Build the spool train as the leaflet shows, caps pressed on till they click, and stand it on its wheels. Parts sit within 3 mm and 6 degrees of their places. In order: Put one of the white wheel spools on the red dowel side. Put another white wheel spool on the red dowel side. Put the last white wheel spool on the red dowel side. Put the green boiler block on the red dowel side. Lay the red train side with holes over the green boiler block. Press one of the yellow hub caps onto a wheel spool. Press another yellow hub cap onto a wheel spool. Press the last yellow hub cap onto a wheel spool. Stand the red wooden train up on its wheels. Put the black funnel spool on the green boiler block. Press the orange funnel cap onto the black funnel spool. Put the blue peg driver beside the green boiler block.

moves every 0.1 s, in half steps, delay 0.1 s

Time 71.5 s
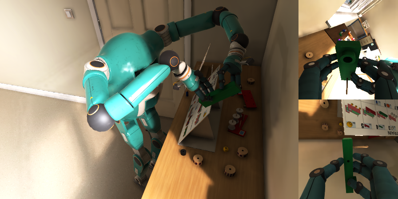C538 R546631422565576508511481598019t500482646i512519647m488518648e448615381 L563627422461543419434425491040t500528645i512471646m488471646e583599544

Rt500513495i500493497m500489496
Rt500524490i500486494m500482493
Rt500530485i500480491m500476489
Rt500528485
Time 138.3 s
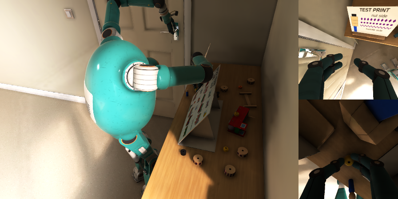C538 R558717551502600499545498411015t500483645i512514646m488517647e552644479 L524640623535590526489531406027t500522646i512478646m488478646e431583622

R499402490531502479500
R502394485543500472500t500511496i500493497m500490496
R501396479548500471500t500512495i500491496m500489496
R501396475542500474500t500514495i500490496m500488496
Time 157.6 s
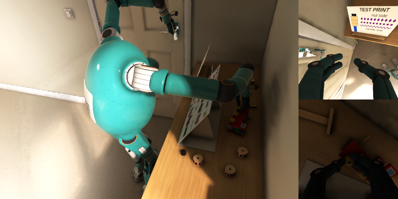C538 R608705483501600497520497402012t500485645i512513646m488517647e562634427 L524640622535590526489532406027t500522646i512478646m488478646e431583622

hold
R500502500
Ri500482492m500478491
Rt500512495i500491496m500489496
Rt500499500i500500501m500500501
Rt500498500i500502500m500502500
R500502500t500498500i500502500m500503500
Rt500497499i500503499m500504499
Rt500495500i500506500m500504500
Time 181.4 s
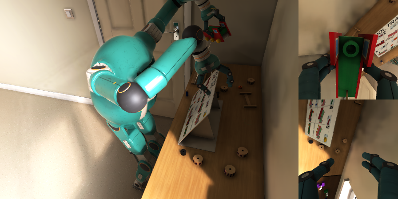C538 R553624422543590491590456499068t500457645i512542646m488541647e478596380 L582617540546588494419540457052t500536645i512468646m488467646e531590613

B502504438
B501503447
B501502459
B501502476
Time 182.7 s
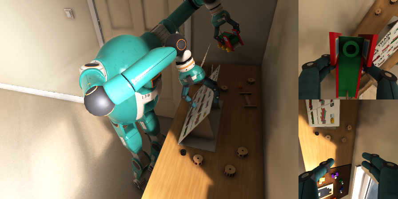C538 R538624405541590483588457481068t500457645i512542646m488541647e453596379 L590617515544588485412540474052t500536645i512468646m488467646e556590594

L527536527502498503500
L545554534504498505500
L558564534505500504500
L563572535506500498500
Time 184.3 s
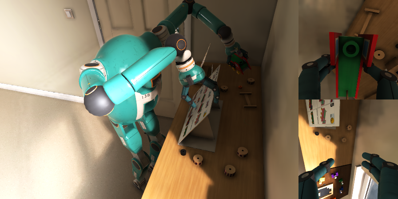C538 R538624405541590483588457481068t500457645i512542646m488541647e452596379 L621676551549587502415548478052t500536645i512468646m488467646e549598604

L488576568503500525500
L484574569501498542500
L483572567498498554500
L483564562494500552500
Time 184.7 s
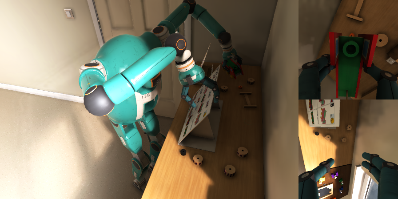C538 R537624405541590483588456481068t500457645i512542646m488541647e452596379 L619694566532595505408532478052t500536645i512468646m488467646e550598602

L483556555495500544500
L483546545497500530500
L488534531498500514500
L493516518499500506500
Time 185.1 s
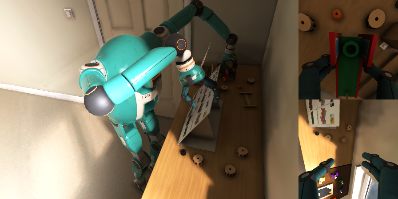C538 R538624405541590483588457481068t500457645i512542646m488541647e452596379 L614707578500600501403501478052t500536645i512468646m488467646e560600594

L496504505
hold
hold
hold
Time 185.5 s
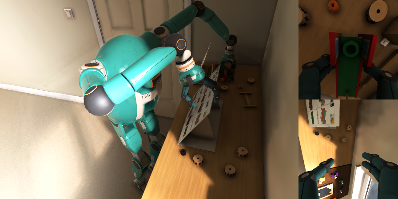C538 R538624405541590483588456481068t500457645i512542646m488541647e452596379 L613709581498600500403498478052t500536645i512468646m488467646e561601593

L500502500
L500508500
L500510500
L500510500e504508499
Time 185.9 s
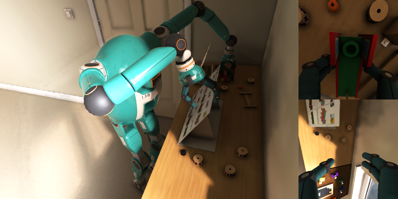C538 R538624405541590483588457481068t500457645i512542646m488541647e452596379 L613710581498600500403498478052t500536645i512468646m488467646e561601593

L500510500e501508502
L498510501
L502508499
L500498500
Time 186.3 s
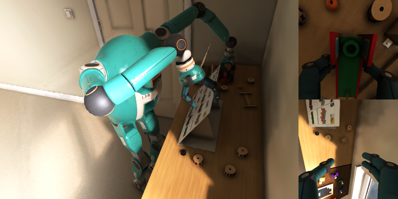C538 R538624405541590483588456481068t500457645i512542646m488541647e453596379 L614712581498600500403498478052t500536645i512468646m488467646e562602593

hold
hold
hold
hold
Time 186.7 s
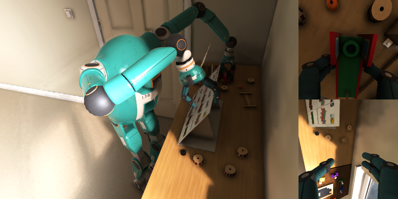C538 R538624405541590483588457481068t500457645i512542646m488541647e453596379 L614712581498600500403498478052t500536645i512468646m488467646e562602593

hold
L500500500t500476494i500519496m500519496
Lt500491499i500507499m500507499
L500500500t500501500i500499500m500499500
Lt500502500i500498500m500498500
Lt500503500i500497500m500497500
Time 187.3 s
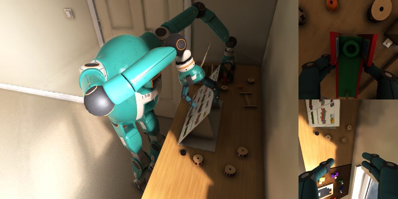C538 R537624405541590483588456481068t500457645i512542646m488541647e452596379 L614712581498600500403498478055t500538646i512466646m488466646e562602593

Lt500503500i500496500m500496500
Lt500507500i500492500m500492500
Lt500504500
hold
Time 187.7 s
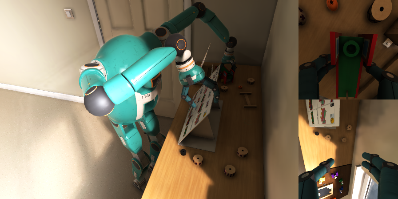C538 R538624405541590483588457481068t500457645i512542646m488541647e453596379 L614712581498600500403498478066t500543646i512461646m488460646e562602593

hold
L500498500
L500486500
L500470500
L500460500
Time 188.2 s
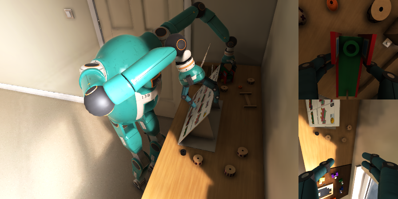C538 R538624405541590483588457481068t500457645i512542646m488541647e453596379 L614711581498600501403498478070t500544646i512458646m488457646e561602593

L500456500
L502460499
L502466499
L500480500
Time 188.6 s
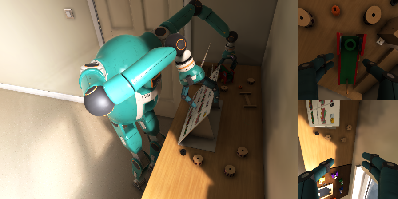C538 R537624405541590483588456481068t500457645i512542646m488541647e453596379 L614702581498600500403498478070t500544646i512458646m488457646e557599597

hold
hold
L504478492500502497500t500497500i500504500m500504500
L507458480500504490500t500488500i500512500m500512500
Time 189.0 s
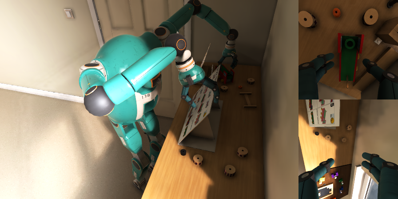C538 R538624405541590483588457481068t500457645i512542646m488541647e453596379 L614699581498600500403498478070t500544646i512458646m488457646e556599598

L515456449503506473500t500488500i500512500m500512500
L522470422506508458500t500488500i500512500m500512500
L522484409508510450500t500497499i500502500m500502500
L517498408505510449500t500499500i500501500m500501500
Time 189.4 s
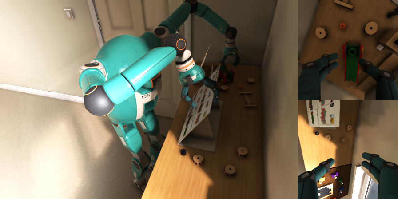C538 R537624405541590483588456481068t500457645i512542646m488541647e453596379 L617691571516599503403517482047t500533646i512469646m488469646e552596601

L503510406499512458500t500497500i500502500m500502500
L488518402496514471500t500486497i500511498m500511498
L466524411496514491500t500496500i500504500m500504500
L443532423495514514500t500492498i500507499m500506499
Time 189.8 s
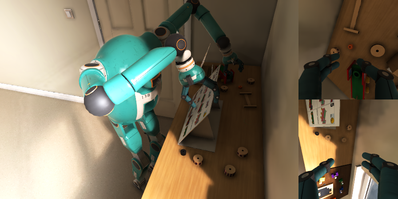C538 R537624405541590483588457481068t500457645i512542646m488541647e453596379 L619693550545589501411545491037t500527645i512473646m488473646e555597598

L426534443495514534500t500504501i500498501m500498501
L418536459493514548500
L419538471491512549500
L425538476492512543500t500502501
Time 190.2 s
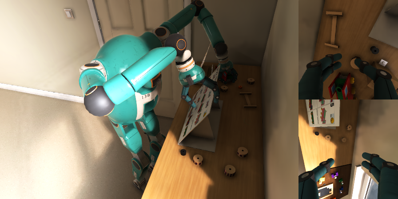C538 R537624405541590483588457481068t500457645i512542646m488541647e453596379 L603700536526596493403526499032t500525645i512476646m488475646e561600593

L439536485494508529500i500499500
L457534489496506515500
L475524493
L490512497
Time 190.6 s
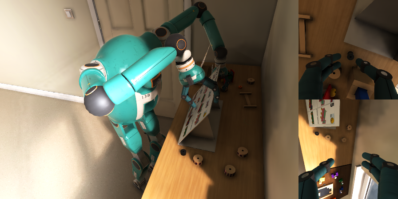C538 R538624405541590483588457481068t500457645i512542646m488541647e453596379 L590708532503599488400504505036t500527646i512474647m488474646e564602591

L498506501498500501500
hold
hold
L500500500
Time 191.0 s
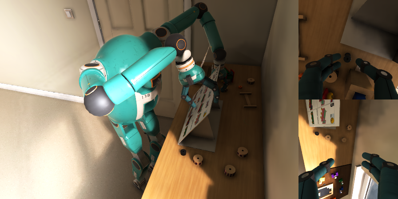C538 R538624405541590483588457481068t500457645i512542646m488541647e452596379 L588710532502599487400503506036t500527646i512474647m488474646e564603590

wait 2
L500518500t500498500i500502500m500501500
L500536500t500495500i500505500m500505500
L500540500502500499500t500495500
L500534500t500495500i500505500m500505500
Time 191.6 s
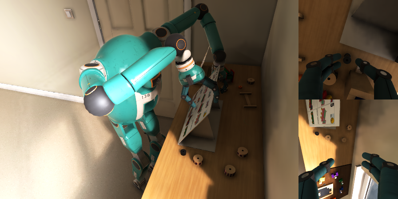C538 R537624405541590483588457481068t500457645i512542646m488541647e452596379 L588714532502599487400503506032t500525646i512476647m488476646e566604588

L500520500t500495500i500505500m500505500
Lt500495500i500505500m500505500
Lt500495500i500505500m500505500
Lt500495500i500505500m500505500
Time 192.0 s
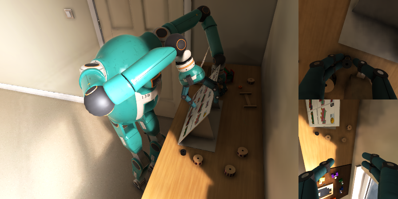C538 R538624405541590483588457481068t500457645i512542646m488541647e453596379 L589719532503599488400503505020t500519646i512482647m488482646e568607587

Lt500495500i500505500m500505500
Lt500495500i500505500m500505500
Lt500495500i500505500m500505500
Lt500495500i500505500m500505500
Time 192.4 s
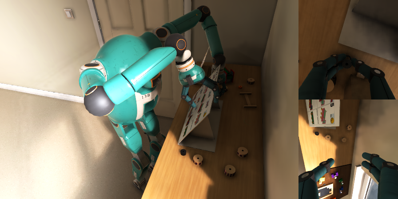C538 R538624405541590483588457481068t500457645i512542646m488541647e453596379 L589719532503599488400503505008t500513646i512487647m488487647e568607587

Lt500500499i500505500m500501500
Lt500500499i500506499m500500499
Lt500496499i500502499m500503499
Lt500491497i500502498m500505498
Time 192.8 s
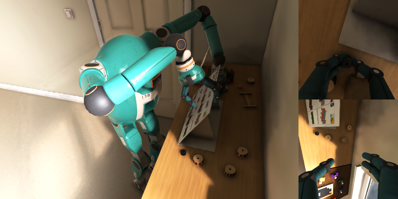C538 R537624405541590483588457481068t500457645i512542646m488541647e453596379 L589718532503599488400503505006t500513646i512491647m488489647e568607587

hold
Li500504498m500505498
L500496500t500494498m500506498
L501478502500498500500
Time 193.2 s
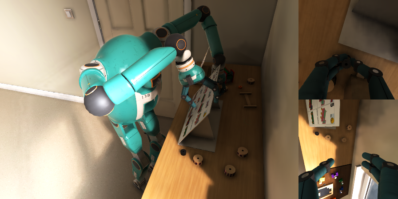C538 R537624405541590483588457481068t500457645i512542646m488541647e453596379 L589719532503599488400503505003t500510645i512490647m488489647e568607587

L507456502502496499500
L525438514504492495500
L545432527506488488500i500505498
L558438539507484482500
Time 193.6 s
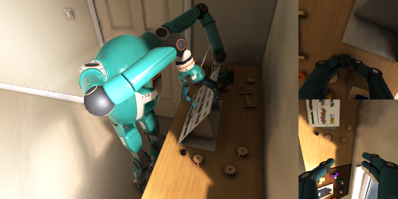C538 R537624405541590483588457481068t500457645i512542646m488541647e453596379 L591710533505599489400505502003t500510646i512491647m488489647e564603590

L568446545510480480500t500493497
L571452552510478480500
L570458555507478482500
L565460564506478488500m500507498
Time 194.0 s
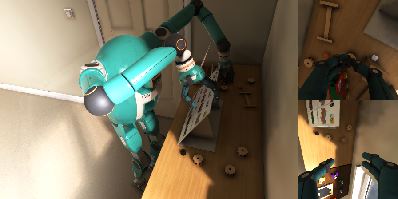C538 R538624405541590483588457481068t500457645i512542646m488541647e452596379 L605698543519598497402519489003t500510646i512491646m488489647e558598595

L556462573504478495500
L543466582500478497500i500505498
L528468589499478498500e464494529
L512472593497478502500m500507497
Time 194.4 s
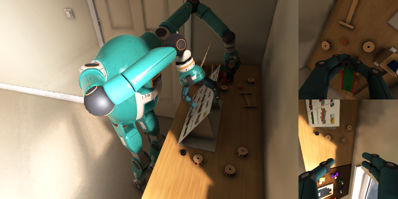C538 R538624405541590483588457481068t500457645i512542646m488541647e452596379 L617689559524597503407524474003t500510646i512491646m488490647e553596599

L496476595492480509500t500492497
L482482597489480516500
L476484595486482518500
L470492587485486516500
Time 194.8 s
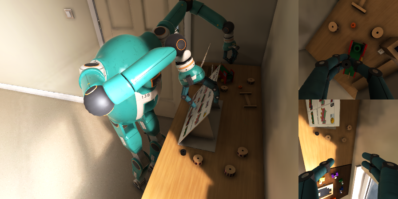C538 R537624405541590483588457481068t500457645i512542646m488541647e452596379 L616684580518598501411517458003t500510646i512491646m488490647e544594606

L470500577487488512500
L476506558492490506500
L482510540495494504500
L491512522
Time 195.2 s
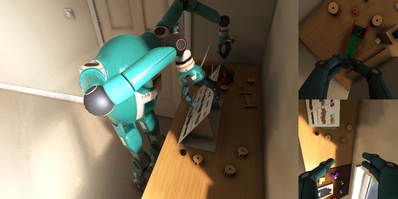C538 R537624405541590483588456481068t500457645i512542646m488541647e452596379 L610683596510599493414504449003t500510646i512491646m488490647e538594609

L496510508500498500500e497508502
hold
L500502500
hold
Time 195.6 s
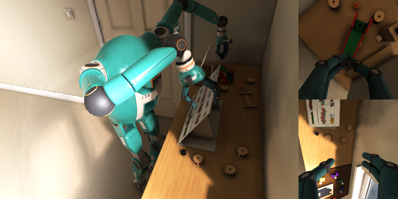C538 R538625405540590483588457481068t500457645i512542646m488541647e453596379 L608686599509599492415503447003t500510646i512491646m488490647e537595610

hold
hold
L500502500
L500506500501500502500
L500508500504500502500
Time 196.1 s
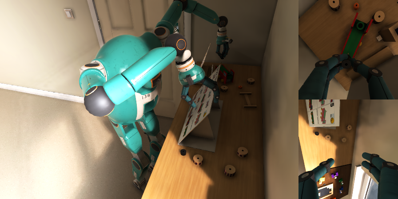C538 R538624405541590483588457481068t500457645i512542646m488541647e453596379 L609686599509599492415504447003t500510646i512491646m488490647e537595610

L498510501
L497510500503500500500
L497510500503500500500
L500510500504500502500
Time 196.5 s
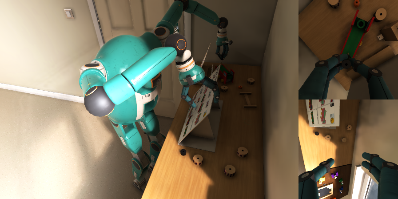C538 R538624405541590483588457481068t500457645i512542646m488541647e453596379 L608688599508599494415504447003t500510646i512491646m488490647e538595609

L500512500504500502500
L500510500503500500500
L497510500503500500500
L497510500503500500500
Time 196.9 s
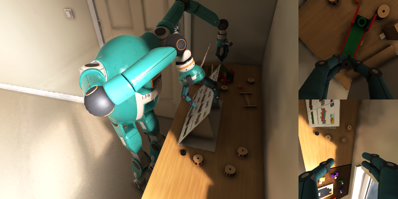C538 R538624405541590483588457481068t500457645i512542646m488541647e453596379 L608690599507600497415504447003t500510646i512491646m488490647e540595608

L500508500
L502508499
L500508500
L500508500
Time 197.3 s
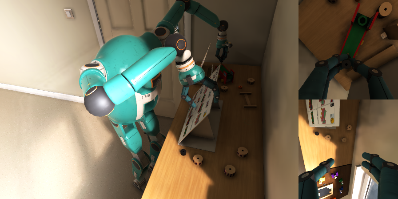C538 R538624405541590483588457481068t500457645i512542646m488541647e453596379 L608692599507600498415505447003t500510646i512491646m488490647e541595608

L500506500
L500506500
hold
hold
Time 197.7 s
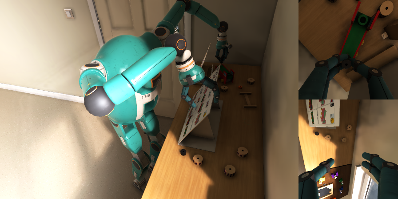C538 R537624405541590483588457481068t500457645i512542646m488541647e453596379 L608693599507600498415505447003t500510646i512491646m488490647e541595607

hold
L500518500
L500536500
L500542500
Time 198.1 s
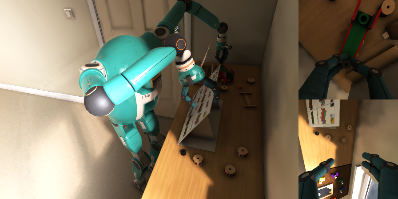C538 R537624405541590483588456481068t500457645i512542646m488541647e453596379 L608696599507600498415505447003t500510646i512491646m488490647e542595607

L500536500
L498522501
hold
hold
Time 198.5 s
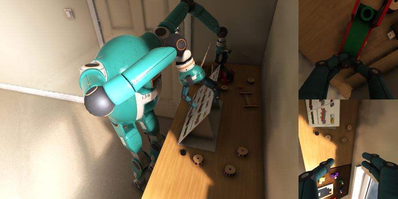C538 R538624405541590483588457481068t500457645i512542646m488541647e453596379 L608702599507600498415505447003t500510646i512491646m488490647e546597605

hold
Lt500494498i500503499m500506498
Lt500498499i500501499m500502499
Lt500501500i500499500m500499500
Lt500502500i500498500m500498500
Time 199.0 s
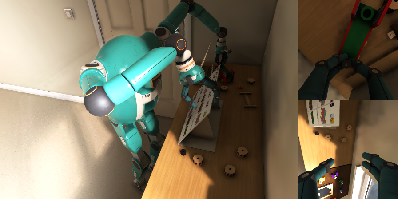C538 R538624405541590483588457481068t500457645i512542646m488541647e453596379 L608702599507600498415505448003t500510646i512490646m488489647e546597605

Lt500503500i500497500m500497500
Lt500504500i500496500m500496500
Lt500510500i500488500m500489500
Li500490500m500491499
